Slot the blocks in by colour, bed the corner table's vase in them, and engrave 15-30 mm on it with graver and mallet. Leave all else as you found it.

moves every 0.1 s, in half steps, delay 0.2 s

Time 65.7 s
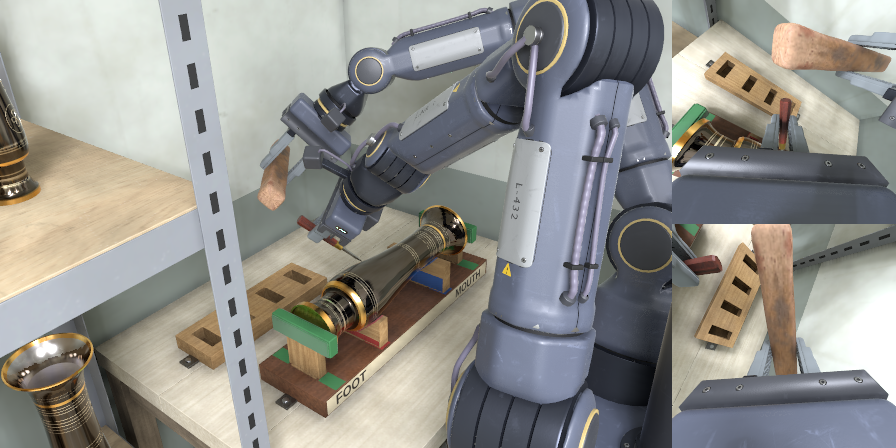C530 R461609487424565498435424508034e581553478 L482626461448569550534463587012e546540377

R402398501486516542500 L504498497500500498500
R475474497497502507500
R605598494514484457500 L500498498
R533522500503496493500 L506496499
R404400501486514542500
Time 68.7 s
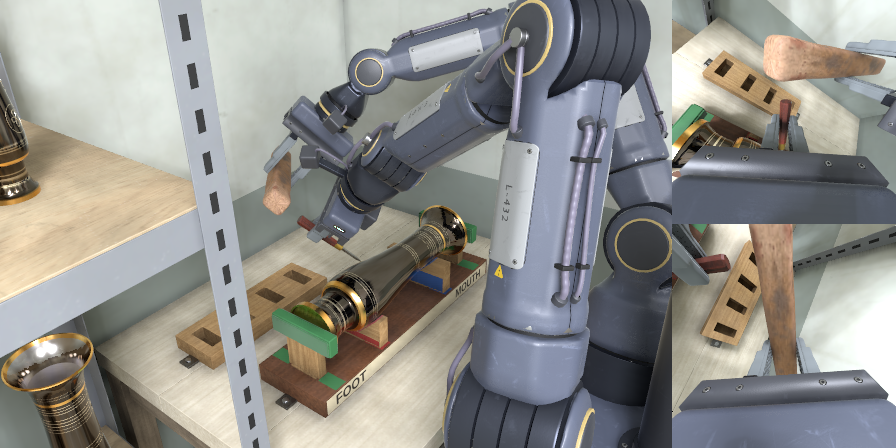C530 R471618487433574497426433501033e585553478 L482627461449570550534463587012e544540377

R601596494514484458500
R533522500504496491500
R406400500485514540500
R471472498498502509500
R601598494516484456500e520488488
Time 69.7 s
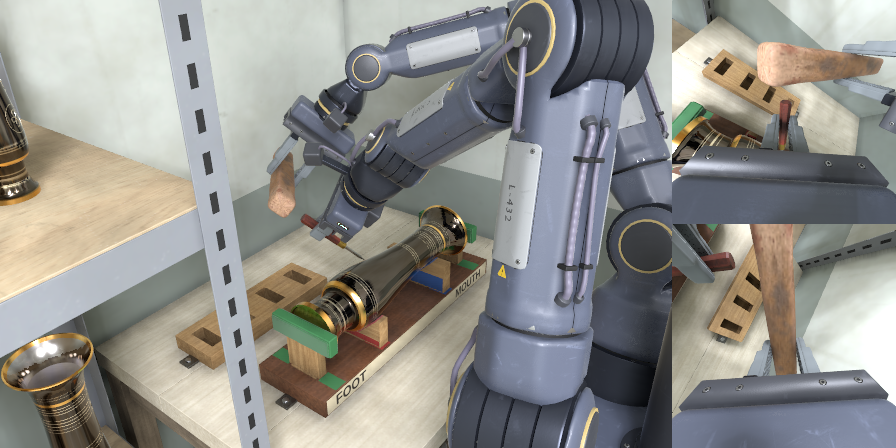C530 R468615487434575497425434501033e579554477 L483626462449571549533464587012e544540376

hold
R502498500
hold
R489494506498506509500 L500504500497502494500
R467486519492518524500 L494510503489502486500
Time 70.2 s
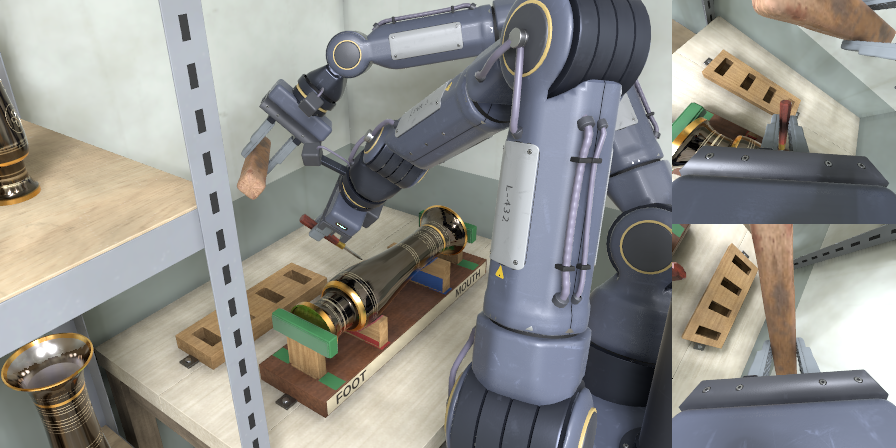C530 R458607487429571497429429504033e577554477 L483626462450571549534464587012e543540376

R518536517498512502500 L494510503489502484500
R633626500513486451500 L498504500494502491500
R615594494512484457500
R447444502492508524500
R411422501490512534500 L500500498
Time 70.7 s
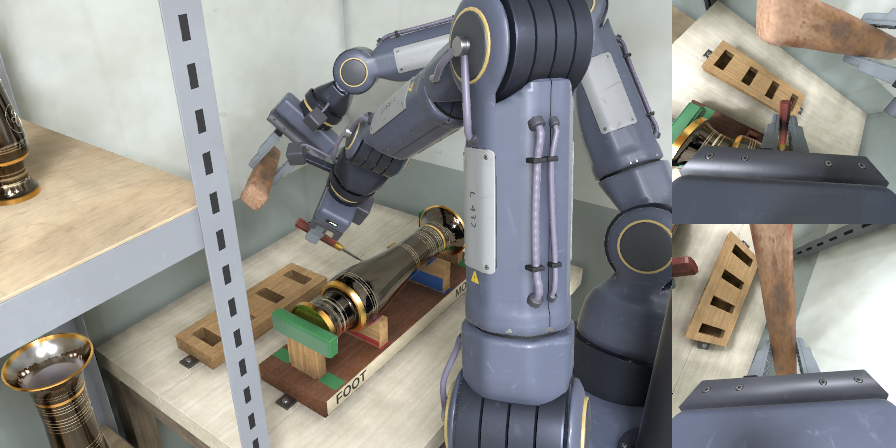C530 R466619490434575500425434505033e580553477 L481628463457578545531466589012e533539376

R560552492507490474500
R592572492510486466500
R448442504493510526500
R413420503490514534500
R562554494509490474500
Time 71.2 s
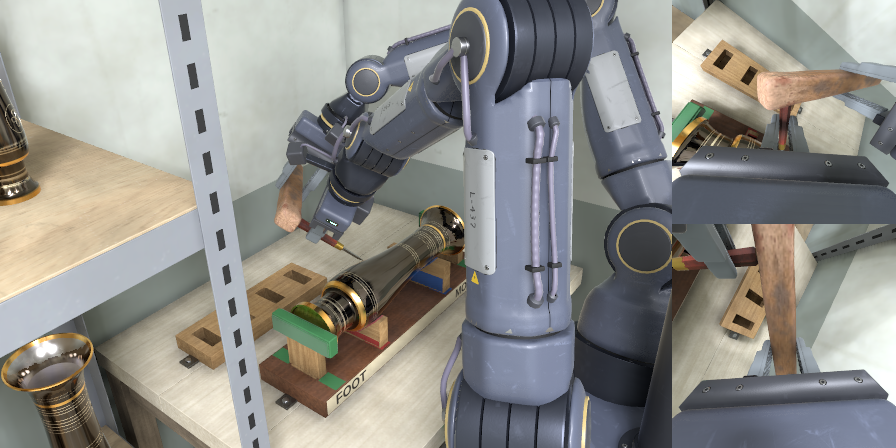C530 R472622489439579500421439503033e582553478 L482628463457578545532466589012e533539376

R593572494512486467500
R446442505493510526500 L506496499
R413422503490512533500
R558552493507490474500 L498500498500502498500
R592574492510486467500
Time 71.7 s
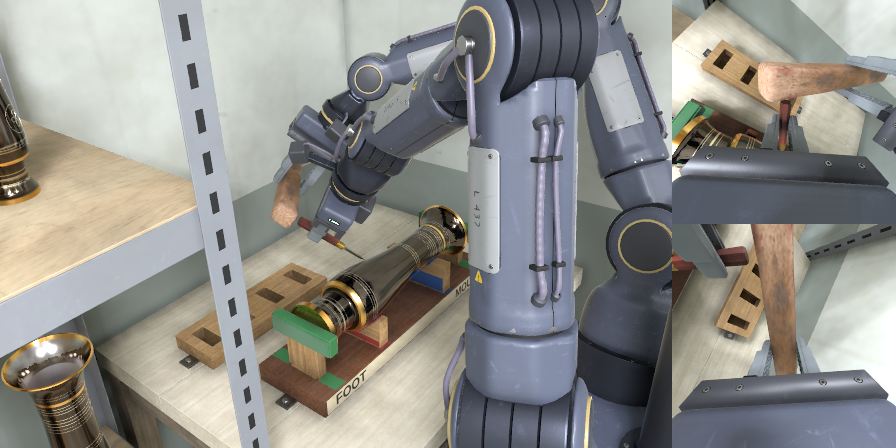C530 R470620490436577500423436504033e580554478 L482628463457578545531466589012e533539376

R442438503491510528500 L506496499500500500500
R413420503490512533500
R560552492507490472500 L498502498
R593574494510486467500
R444440505493510528500
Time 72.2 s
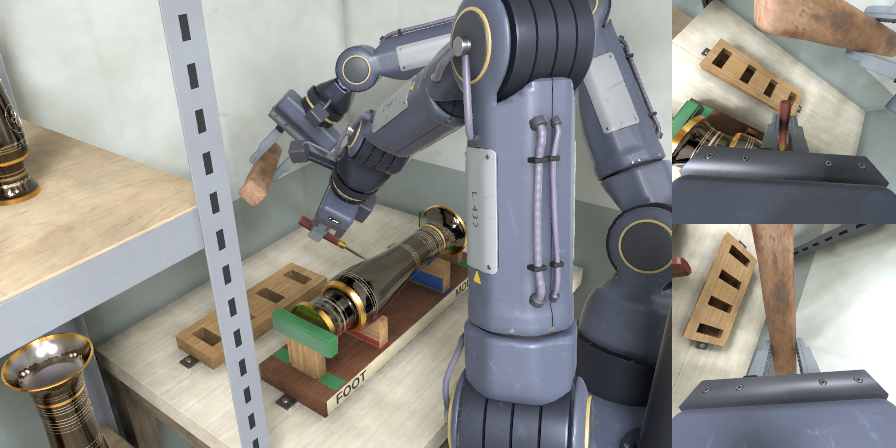C530 R460612490428569500431428510033e578555478 L482628463458579545532466589012e533539376

R413420503490512533500
R559552490507490474500
R593574494510486467500
R448444504493510526500 L506496499
R413422503490512533500 L502498498498502498500
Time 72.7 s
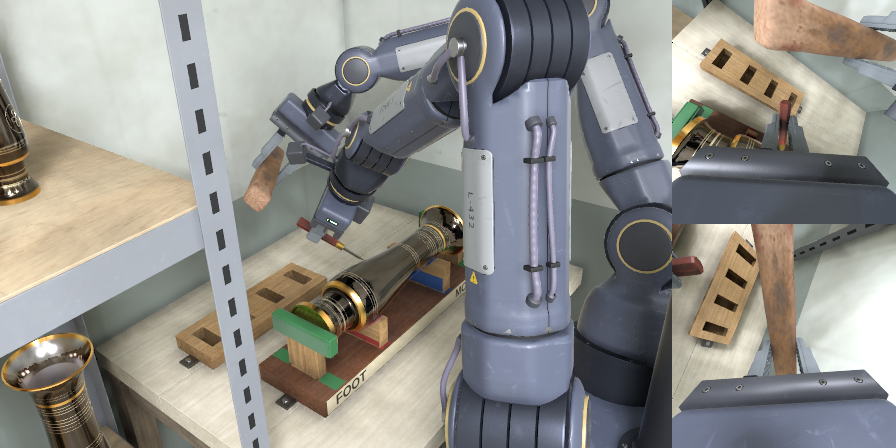C530 R462614490430571500429430508033e581554478 L482628463458579545532466589012e532539376

R562554492507490472500 L498500498
R591574494510486467500 L502498500500500500500
R445442503493510526500
R413420503490512533500
R560552492507490474500e511490492
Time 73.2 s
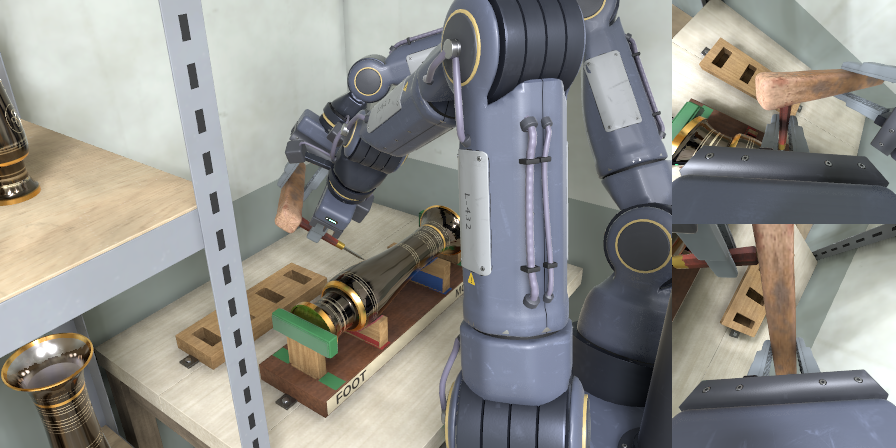C530 R472622490438579500421438503033e583554478 L482628464458579545532466589012e532539376

R593574494510486467500
R444440503493510528500
R413422503490512533500 L502498498
R562554492507490472500
R593574494510486467500
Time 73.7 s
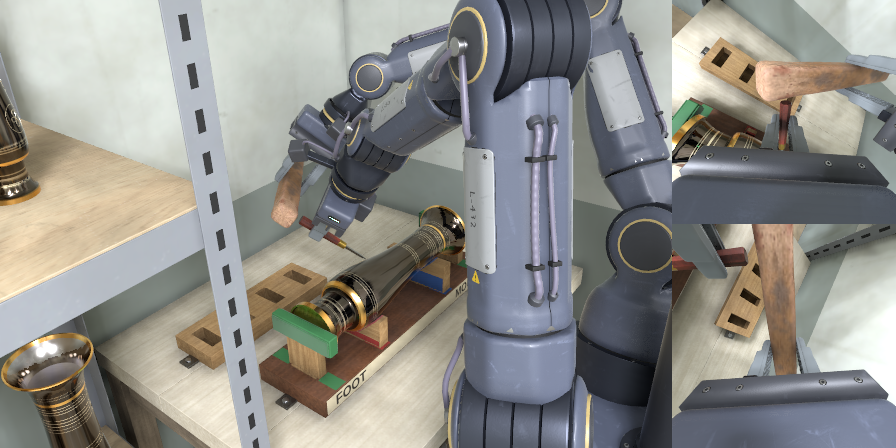C530 R465616491430572500428431507033e580554478 L483628464458579545532467589012e532539376

R445442503493510526500 L506496499
R411422503490514533500 L500498500500502498500
R558550493507490474500
R593574494510486467500
R445442503493510526500
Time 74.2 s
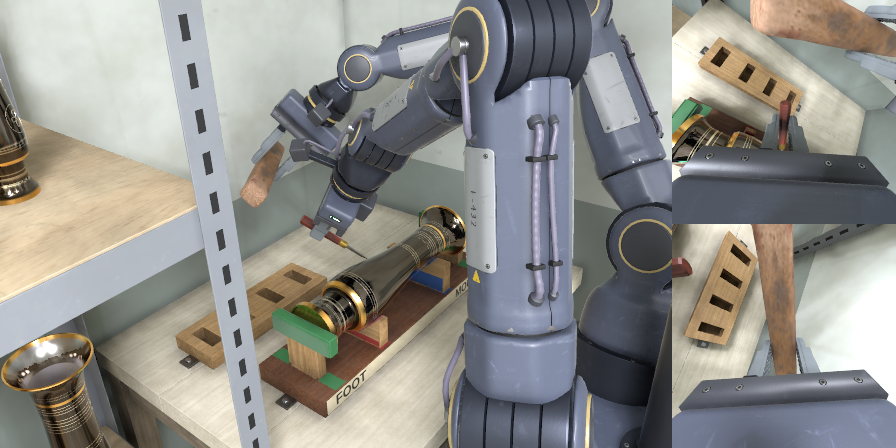C530 R461612491427569500432428509033e579554478 L483628464458579545532467589012e532539376

R413422503490512533500
R560552492507490474500
R593574494510486467500 L504500497
R444440503493510528500
R411420503490512533500 L500498498
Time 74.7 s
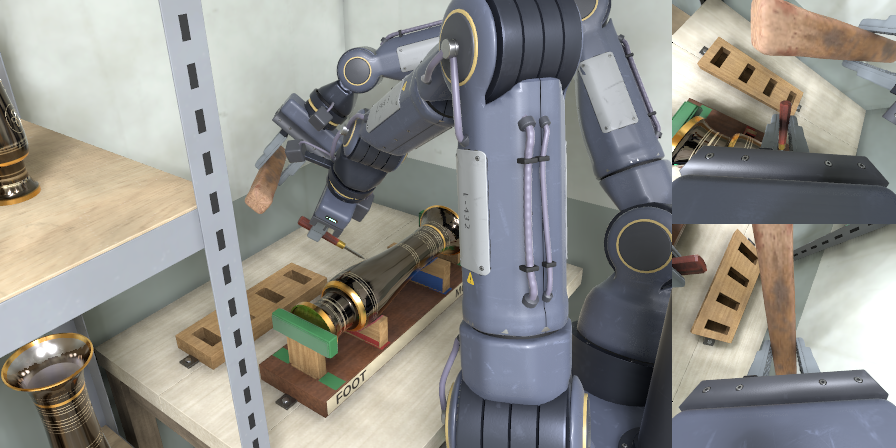C530 R468619491435576500424435505033e581554478 L482628464459580545532466589012e531539376

R557550491507490474500 L498500498
R598582491514482457500
R471476498503498493500 L506496499500500500500
R388414500495506517500
R424442497
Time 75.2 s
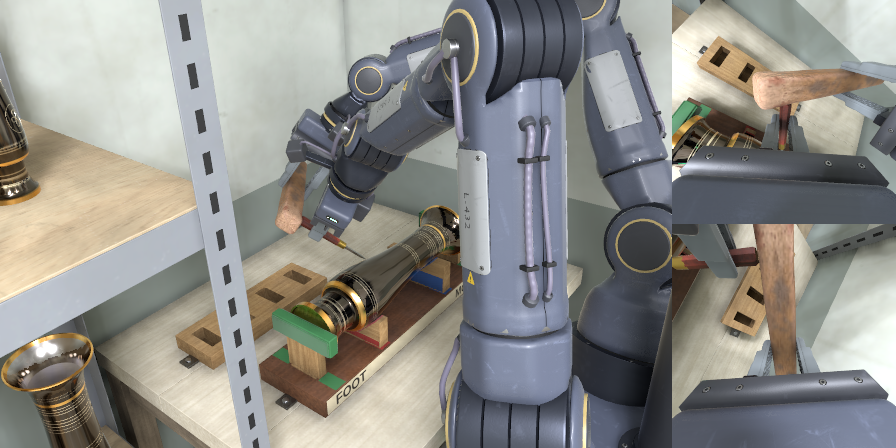C530 R473623491440580500420440502033e583553478 L483628464460580545532466589012e531539376

R482480500499502506500
hold
hold
hold
R499498496
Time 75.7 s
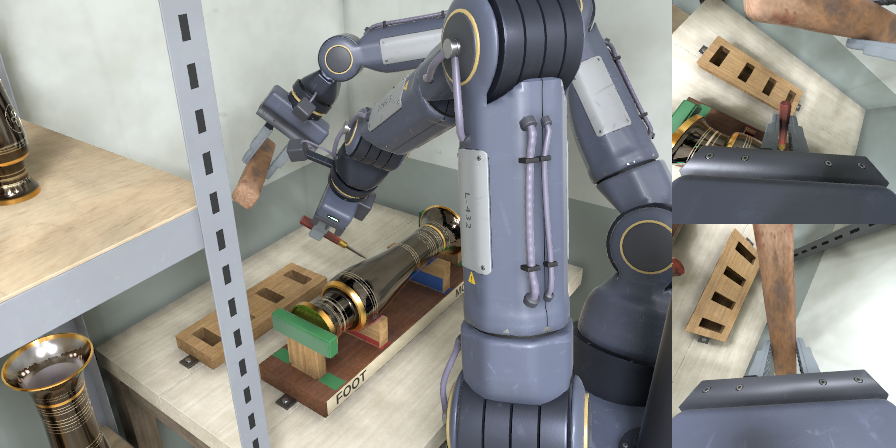C530 R458611491434575500425434505033e574556478 L483628464459580545532466589012e531539376

R499498496
hold
hold
hold
R489472498492504524500 L503498495502500502500
R495466497489506537500 L505496495505498503500
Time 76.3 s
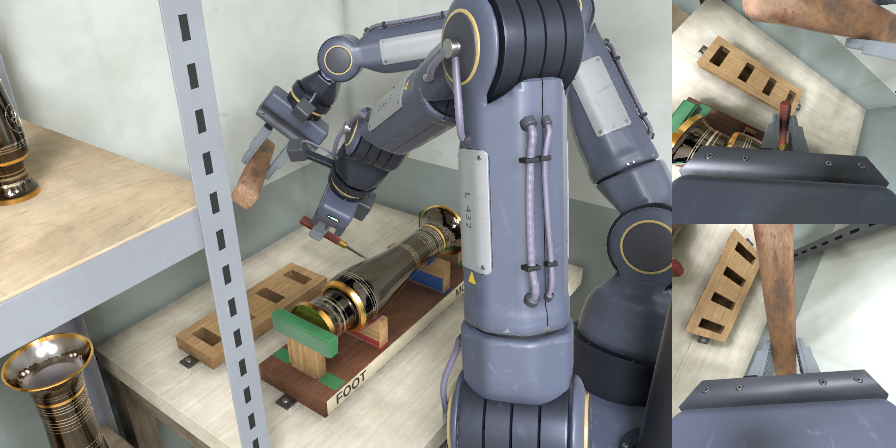C530 R458611491434575500425434505033e573556478 L483628464459580545532466589012e531539376

R586550493502490491500
R655624490516476448500 L504498497500500502500
R538528497504494487500
R393402503486518542500
R473476497498502509500
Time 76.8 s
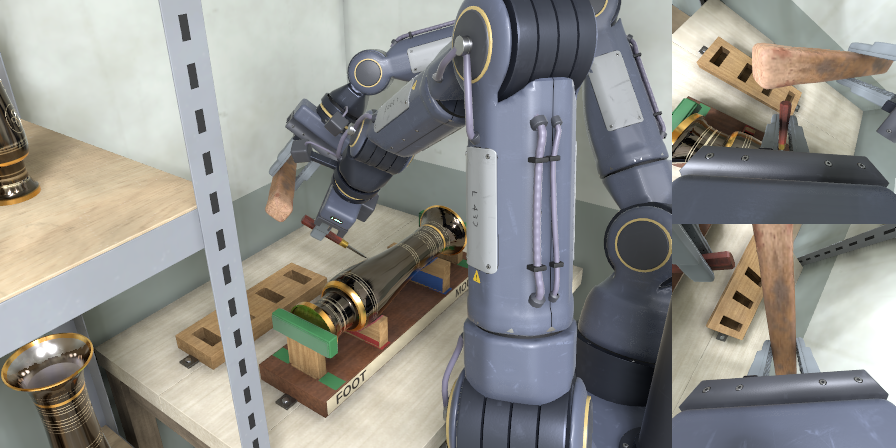C530 R473621490437578497422437500033e584554479 L483627464458578546532465588012e533539376

R606590491512482459500
R535520499502496491500 L506496499
R397400504486518543500
R473478497500502508500
R604592492514482458500
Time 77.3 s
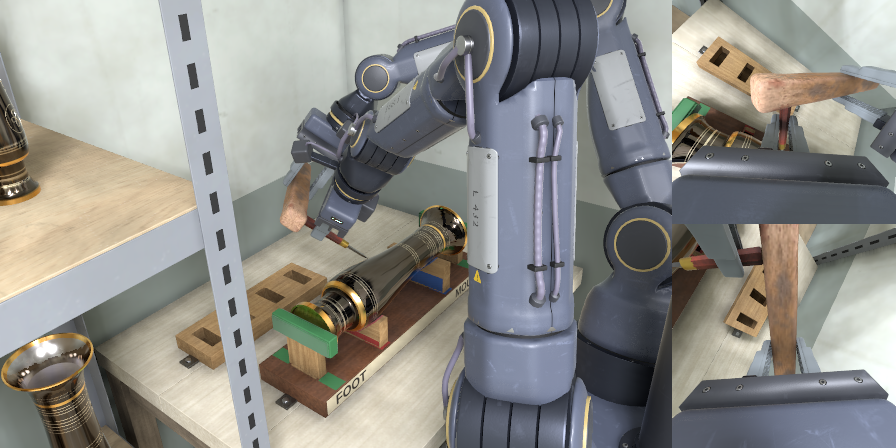C530 R471619490434575497425434503033e584554480 L484627464457578546532465588012e533539376

R536522499504496489500
R401402503486518542500 L504498499
R473476497498502509500
R609594493514482457500e527486491
R535520499504496491500 L506496499500502500500
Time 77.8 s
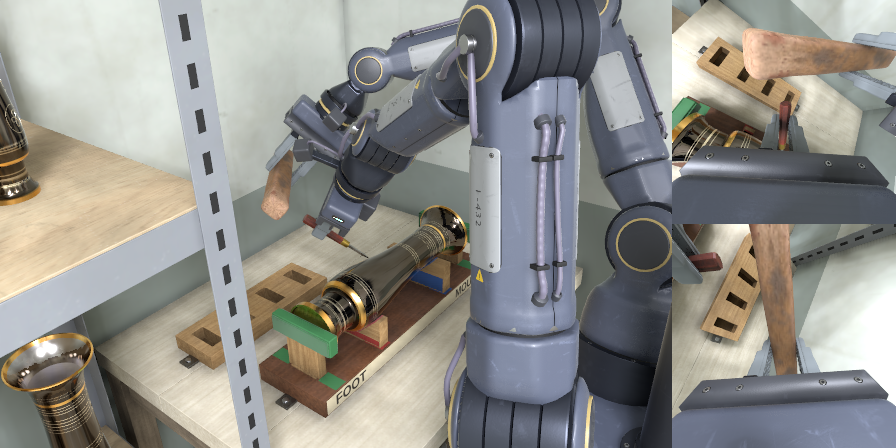C530 R463612491427568498432427508033e581555480 L484627464458578546532465588012e533539376

R401402503486516542500
R471476498498502509500
R609596493514482457500
R533520500503496493500 L506498499500500500500
R401402505486518542500
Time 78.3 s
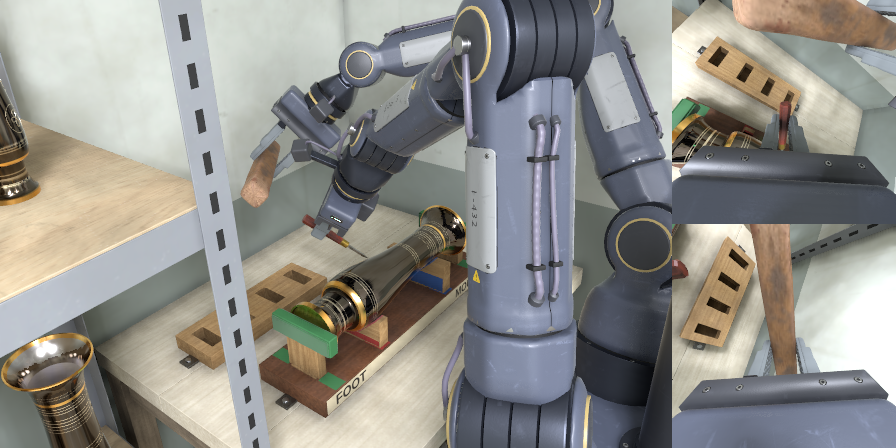C530 R464614490429571497429429506033e582555480 L483628464458578546532465588012e533539376

R473476497497504507500
R606594489513482455500
R548540497511488471500
R413426501496504511500
R393414497494506520500
